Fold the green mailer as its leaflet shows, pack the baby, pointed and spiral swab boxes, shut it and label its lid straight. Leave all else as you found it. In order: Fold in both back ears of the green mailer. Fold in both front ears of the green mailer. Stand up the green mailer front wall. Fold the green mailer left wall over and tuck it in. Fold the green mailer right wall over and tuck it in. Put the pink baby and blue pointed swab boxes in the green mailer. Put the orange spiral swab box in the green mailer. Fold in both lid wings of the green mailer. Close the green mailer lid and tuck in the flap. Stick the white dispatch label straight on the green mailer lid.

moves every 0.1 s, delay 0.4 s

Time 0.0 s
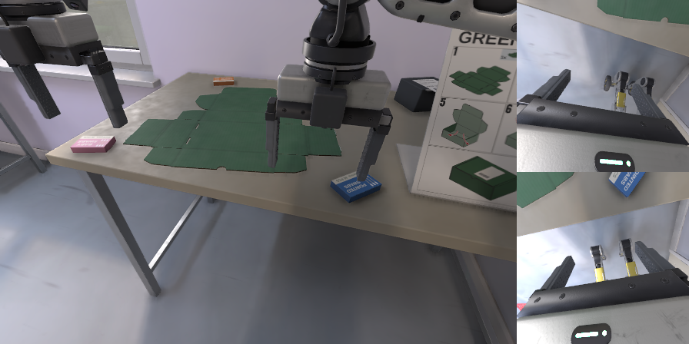C538 R518548320500600500597500475110e580504284 L435537334500600500597500475110e391488277

hold
R500498500 L500498500
R500494500e500494500 L500494500e500494500
R500489500e500488500 L500489500e500488500
R500484500e500483500 L500484500e500483500
R500480500e500480500 L500480500e500481500
R500475500e499478500 L500475500e501478500
R500475500e499478500 L500475500e501478500
R500477500e500478500 L500477500e501478500
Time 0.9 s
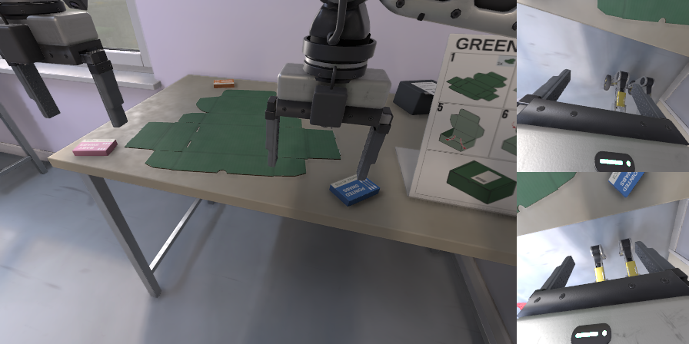C538 R518548320500600500597500475110e580505284 L435536334500600500597500475110e391488277

R500479500e500479500 L500479500e500479500
R500479500e500479500 L500479500e500479500
R500479500e500479500 L500479500e500479500
R500481500e500480500 L500481500e500479500
R500481500e500480500 L500480500e500480500
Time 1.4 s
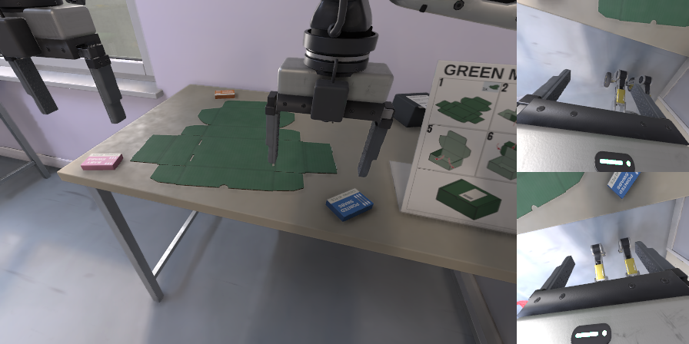C538 R518546320500600500597500475110e580505284 L435535334500600500597500475110e391488277

R500481500e500481500 L500481500e500481500
R500480500e500481500 L500480500e500481500
R500481500e500481500 L500481500e500481500
R500481500e500481500 L500481500e500481500
R500481500e500481500 L500482500e500481500
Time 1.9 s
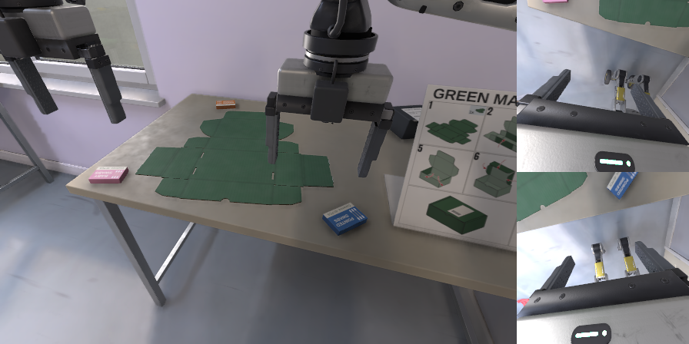C538 R518547320500600500597500475110e580505284 L435535334500600500597500475110e391488277

R500481500e500481500 L500482500e500481500
R500481500e500481500 L500481500e500481500
R500482500e500481500 L500481500e500481500
R500482500e500481500 L500481500e500481500
R500483500e501482500 L500483500e499481500
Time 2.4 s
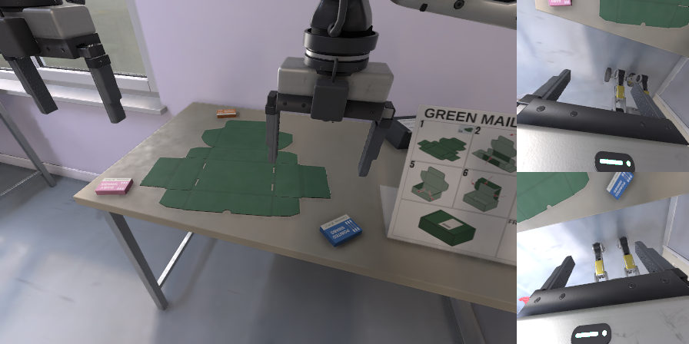C538 R518546320500600500597500475110e580505284 L435535334500600500597500475110e391488277

R500485500e501483501 L500486500e498482501
R500490500e501487501 L500491500e499487501
L500496500
hold
hold
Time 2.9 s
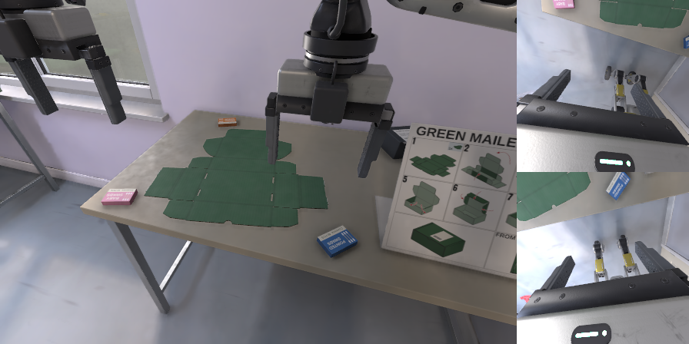C538 R518547320500600500597500475110e580505284 L435535334500600500597500475110e391488277

hold
hold
hold
B500500506
B500500518
B500500531
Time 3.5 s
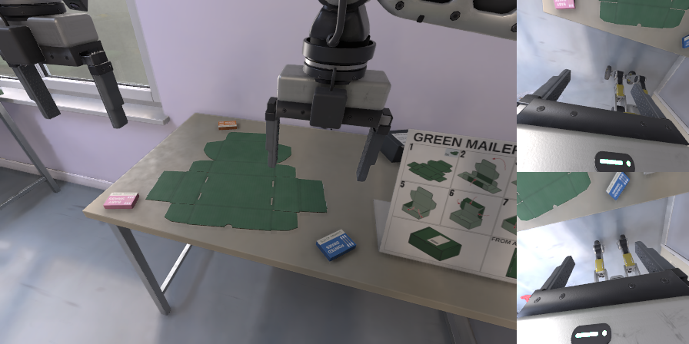C538 R518548320500600500597500475110e580504284 L435537334500600500597500475110e391488277

B500500543
R499500500 L499500500 B500500553
L499500499 B500500562
R499500500 B500500568
B500500573
L499500500 B500500576
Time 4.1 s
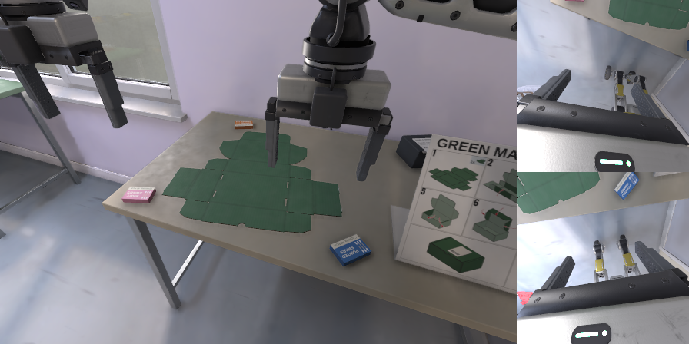C538 R518548320500600500597500475110e580504284 L435536334500600500597500475110e391488277

B500500576
B500500574
B500500570
B500500565
B500500557
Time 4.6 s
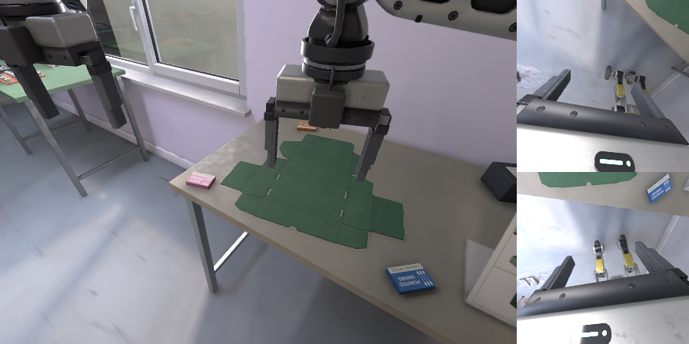C538 R518548320500600500597500475110e580504285 L434537334500600500597500475110e391488277

L501499500 B500500546
B500500535
B500500523
R501500500 L501500500 B500500511
L501500501 B505500502
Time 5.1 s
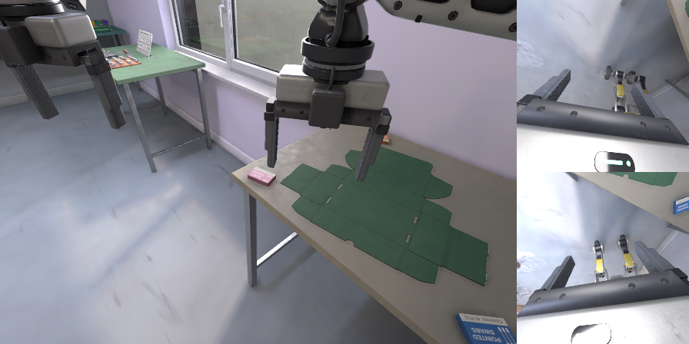C538 R518548320500600500597500475110e580504285 L434537334500600500597500475110e391488277

B516500499
L501501502 B529500499
R501501503 B541500500
B551500500
B558500500
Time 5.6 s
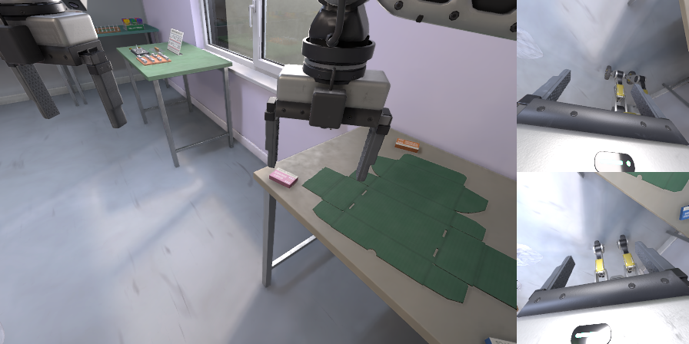C538 R518548320500600500597500475110e580504285 L435536334500600500597500475110e391488278

B562500500
B563500500
B561500500
B557500500
B549500500
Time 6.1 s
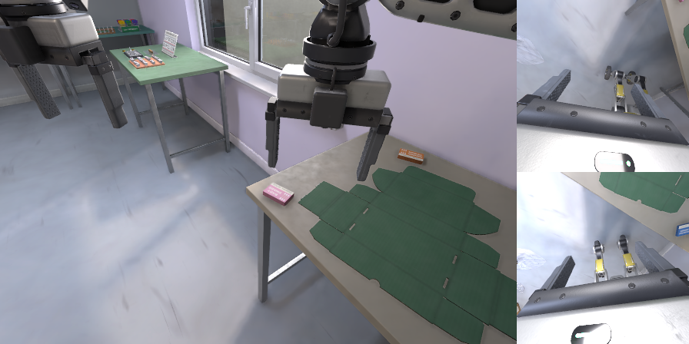C538 R518548320500600500597500475110e580504285 L435536334500600500597500475110e391488278

B540500500
B528500500
B516500500
B505500497
B499500488
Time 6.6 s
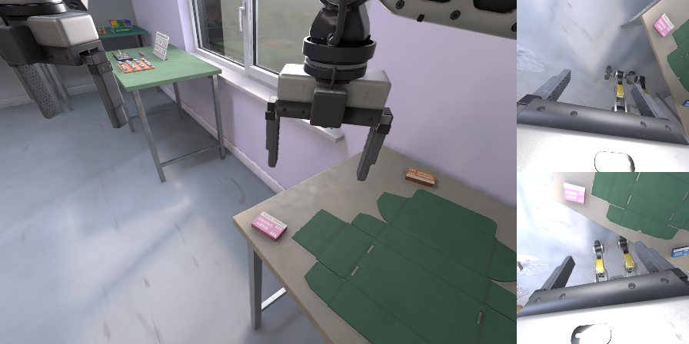C538 R518548320500600500597500475110e580504284 L435537334500600500597500475110e391488277

B498500474
R501500500 B500500459
L502500501 B501500447
L502500501 B501500438
R501500499 B500500432
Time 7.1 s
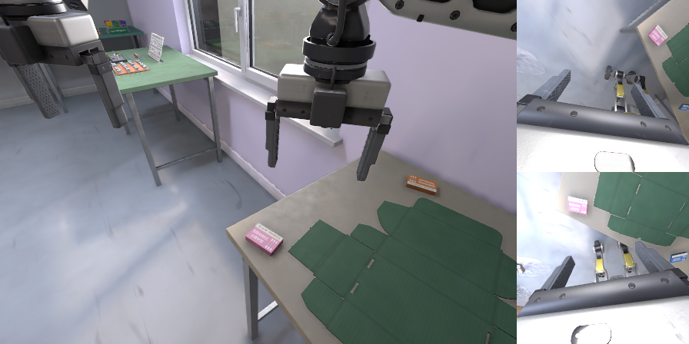C538 R518548320500600500597500475110e580504284 L435537334500600500597500475110e391488277

B500500428
B500500427
B500500430
L500500500 B500500436
B500500445
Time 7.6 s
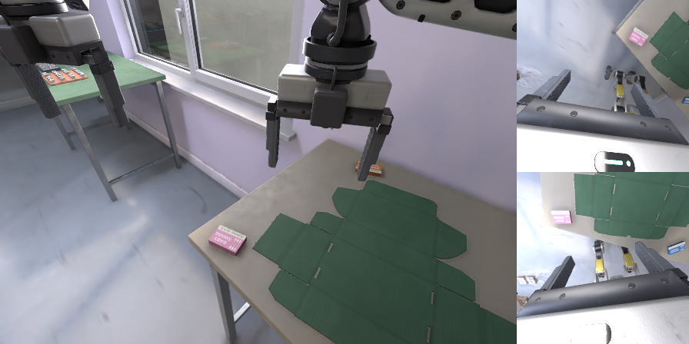C538 R518548320500600500597500475110e580504284 L435536334500600500597500475110e391487277

B500500456
L499500500 B500500469
R499500500 B500500484
R498500500 L498500499
hold
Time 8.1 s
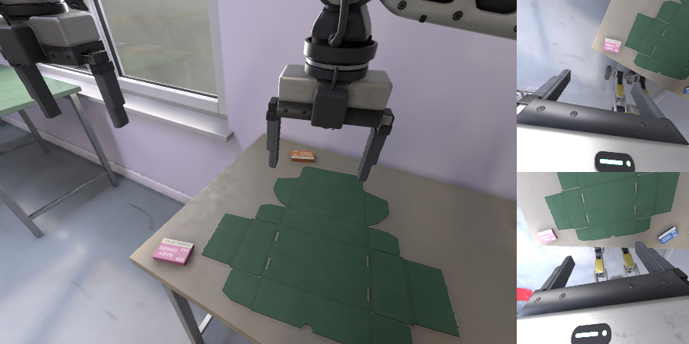C538 R518548320500600500597500475110e580504284 L435536334500600500597500475110e391487278

hold
hold
hold
hold
L499501501501500499500
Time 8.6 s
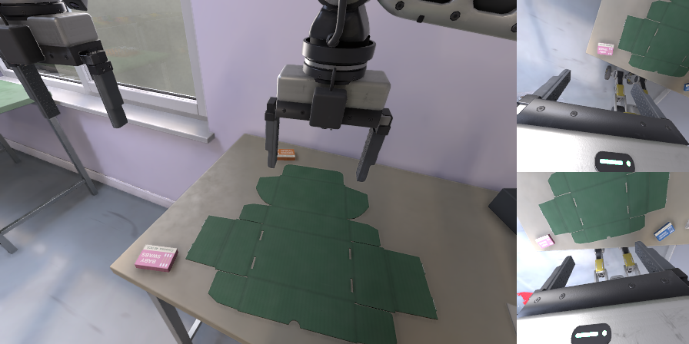C538 R518548320500600500597500475110e580504284 L435536334500600500597500475110e391488277

L498502504502499499500
L496504507503499498500
L495506509504499496500
L493508512506498495500
L492509514507498495500e490511495
L492511516508498494500e490512494
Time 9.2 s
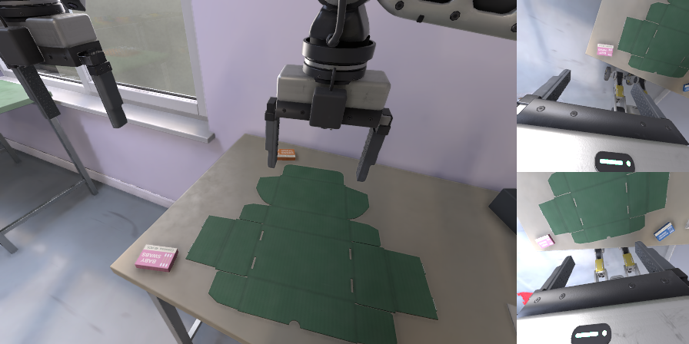C538 R518548320500600500597500475110e580504284 L434537335501600501597500476110e390488277

L492512519510498493500e488517494
L491514521511498492500e486521494
L491515522512498491500e486524493
L492516524513498491500e486528494
L494517525514498490500e487531495
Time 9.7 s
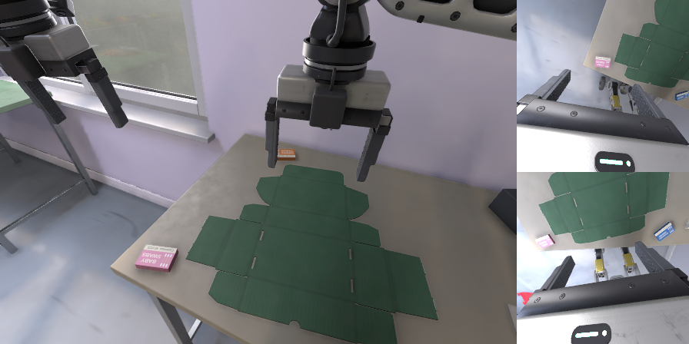C538 R518548320500600500597500475110e580504284 L431541342510599513597493478110e385494275

L497518526515498490500e488533495
L500518526517499490500e489537494
L505518526518500489500
L511517526518501488500
Re500500500 L517516525519502488500e499544500
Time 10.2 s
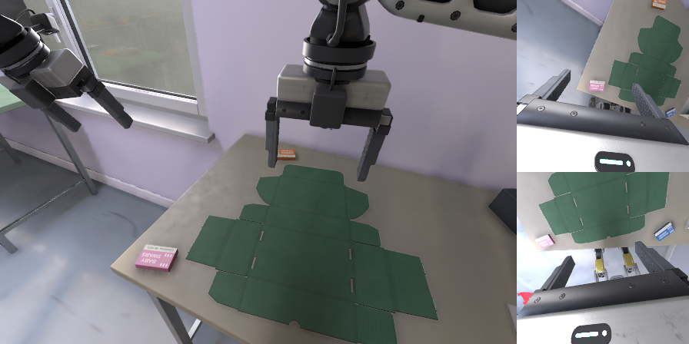C538 R518548320500600500597500475110e580504284 L426550354525590535596481479110e378508272

L524512523520503488500e502545502
L533507521521503487500
L541502518523504487500
L539488517529506491500e513540508
L528466518538506502500e510522508
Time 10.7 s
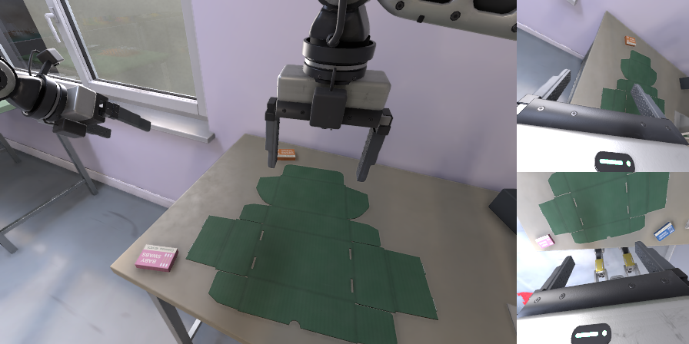C538 R518548320500600500597500475110e580504284 L430559368543567561591470470110e374530271

L519448515546505511500e507508509
L512436507552504518500e503498508
L507431498556503523500
L509432485557502526500
L514438472558503527500
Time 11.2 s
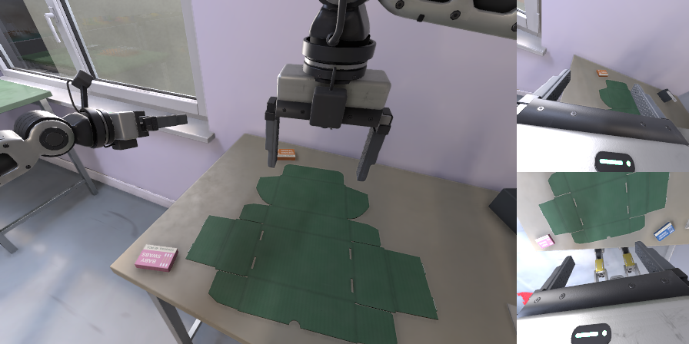C538 R518548320500600500597500475110e580504284 L449554379557522579582479447110e380552274

L519451462557504527500
L524484472552501528500e505501510
L531519489546497529500e513514518
L540538498544495530500e520520524
L547544496545497530500e523518526
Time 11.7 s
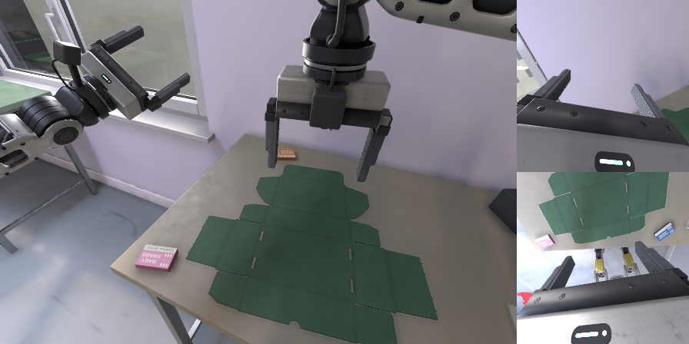C538 R518548320500600500597500475110e580504284 L456520374566467567567566466110e380547278

L551547491545501530500e524513527
L553550487546504529500e525509527
L553553484546507528500e526505527
L551555482546511528500e527502526
L545556481546514527500e528498526
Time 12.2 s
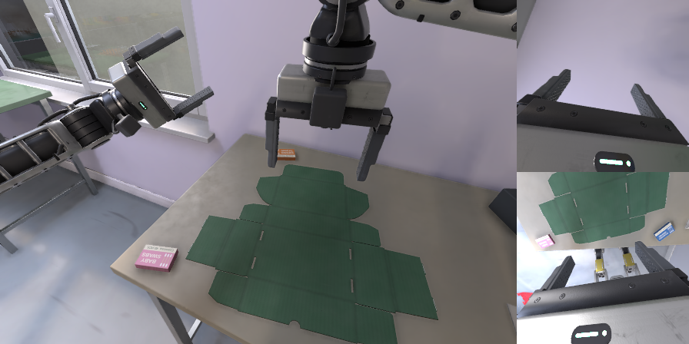C538 R518548320500600500597500475110e580504284 L474527366587464535519588544110e387553287

L538557481546518525500e528495524
L530557483544521524500e528492523
L522556486542522524500e527491521
L513554490540524523500e526488519
L505550495538526522500e525486517
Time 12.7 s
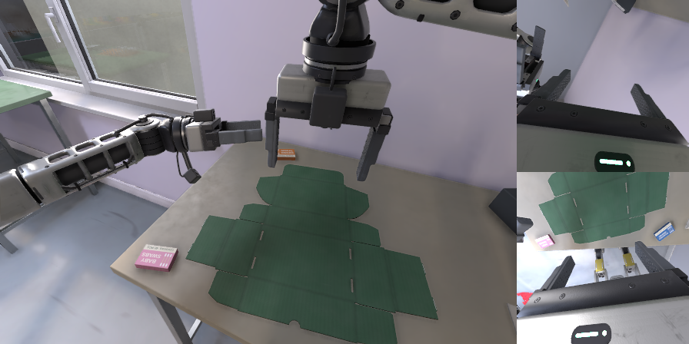C538 R518548320500600500597500475110e580504284 L502556357600499500500525597110e401555302

L498544501535526521500e524484516
L492539506532526521500e523483514
L487532510529526521500
L483526513525525520500
L481520516522523519500
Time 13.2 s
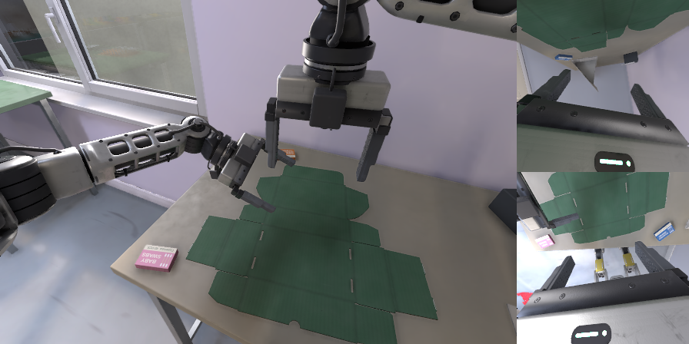C538 R518548320500600500597500475110e580504284 L512586351583550477546459579110e416550313

L480514518520521518500
L481509519517519517500
L482505519514517516500
L483501518512514514500
L485499515510512512500
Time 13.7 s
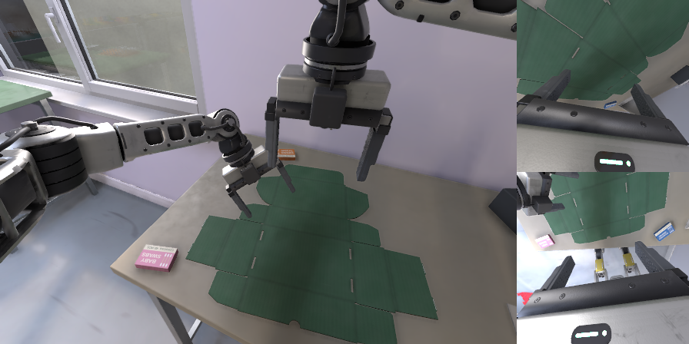C538 R518548320500600500597500475110e580504284 L505603357546587482588458521110e428542318

L488498513508510510500
L492498510506507508500
L494498507503504505500
L497499503502502502500
L499500501501501501500
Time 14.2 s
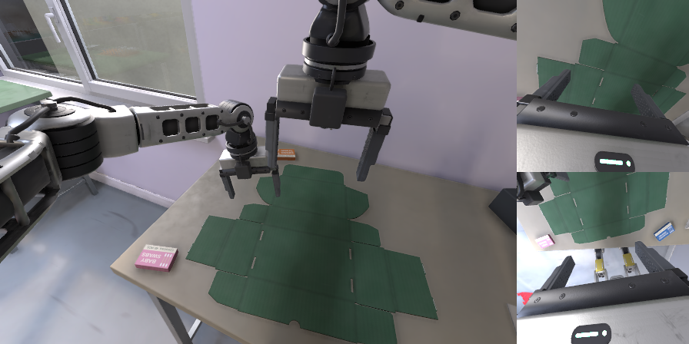C538 R518548320500600500597500475110e580504284 L495605366516599497597484484110e434537321

hold
hold
R512515507500500500496 L500515500500500500466e503504500
R524531515501500501492 L500527500499500499500
R530538518 L501521500
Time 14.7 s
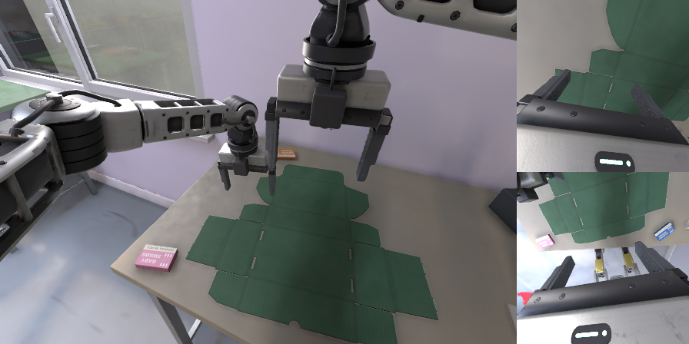C538 R518548320500600500597500475110e580504284 L493604370508600502597493476110e436535321

R530536518501500501495 L500507500
R529536517501500501500
R529536518501500501496
R529536518501500501500
R529536518501500501496
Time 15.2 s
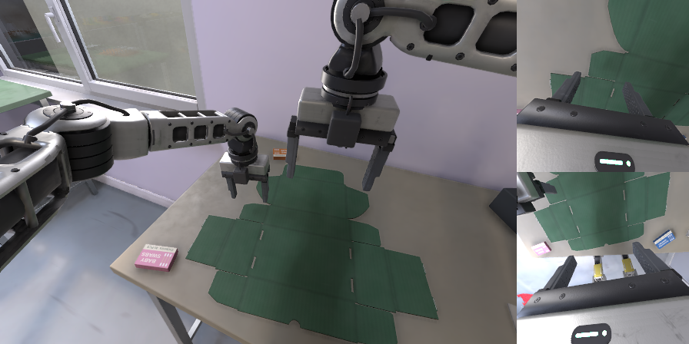C538 R526559325499600501597501475102e586511283 L493611369508600501597492476076e438538321

R529536518
R529536518501500501495
R529536518
R529536517501500501496
R529536517502500501500
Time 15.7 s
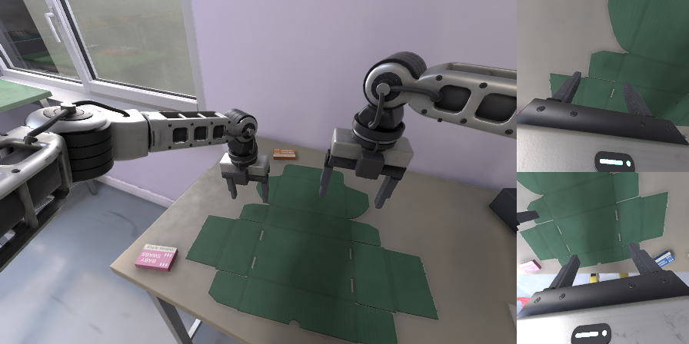C538 R542578334497600502597504475089e594522281 L493612370508600501597492476076e438538321

R529536518502500501496
R529536518
R526533516
R516520510501500500500
R505507504
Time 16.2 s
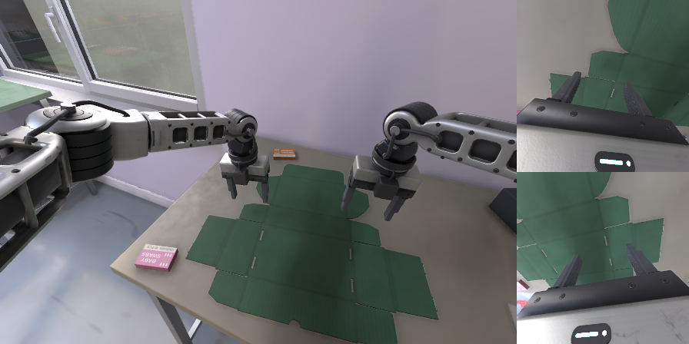C538 R558598344495600504597506475080e596533280 L493612370508600501597492476076e438538321

hold
hold
hold
hold
R502519501 L502519501501499501500
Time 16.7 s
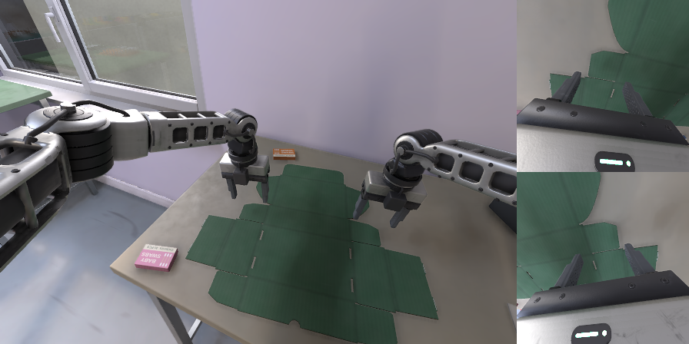C538 R569612351494600505597507476076e594541281 L493612370508600501597492476076e438538321

R503537502 L504537502
R501539502 L503540501500500501500
R498527502500500499500 L502528501500500501500
R495514501 L505514499501500501500
R492505502500500498500 L508504498501500502500
R492500502498499493500 L508500498502501507500
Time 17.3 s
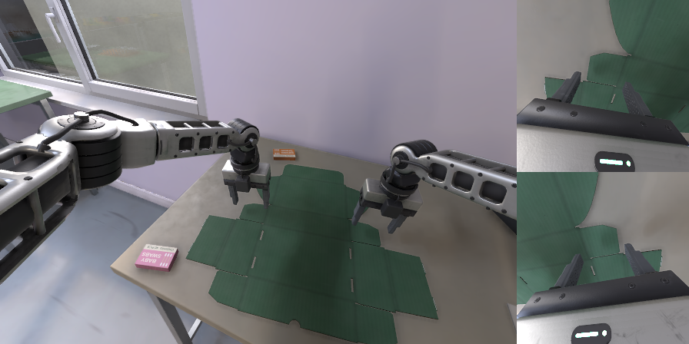C538 R570620351494600505597507476076e591545282 L493620370507600502597493477076e441542321

R494497501496499487500 L504497499503500513500
R496496501496500484500 L503496499504500516500
R495495501497500486500 L503495499504500515500
R494492501 L505492499502500506500
R492488502501499503500 L506489499499501497500
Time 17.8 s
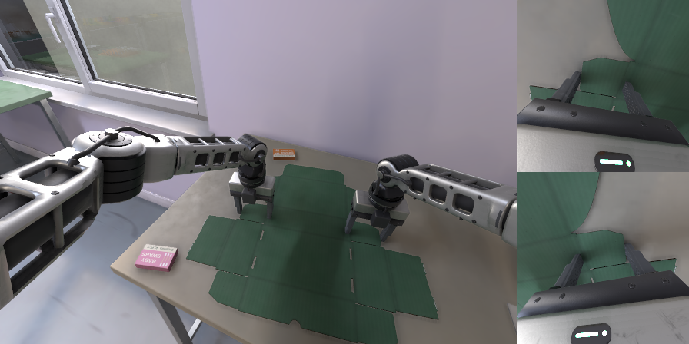C538 R568627352500600503597500476077e585548284 L496627370501600503597500476076e448546320

R491485502502499509500 L508485498497501491500
R492485502503500511500 L508485497497500489500
R501497500503500511500 L499495500497500489500
R510511497502500510500 L489508503498500489500
R511521497 L488519503498500492500
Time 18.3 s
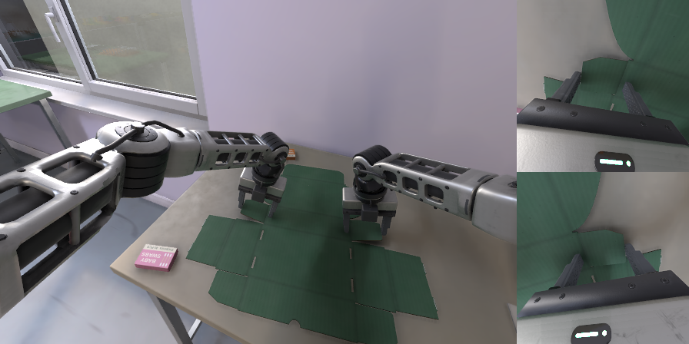C538 R567623352518598499596483476077e579545288 L496623370484598508596517477077e455543320

R505523499500500500500 L494522501499500495500
R501516500 L502515499
L507503499500500500500
R501506499 L508493499501500505500
L508485499502500507500
